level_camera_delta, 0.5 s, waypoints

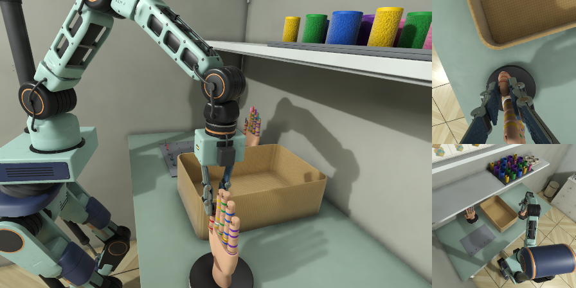R 18 359 483, -1 100 0, 94 1 33, 18. Base. Camera 531, 2 39 92, 100 -6 0

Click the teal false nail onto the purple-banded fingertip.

R500498500500500500514
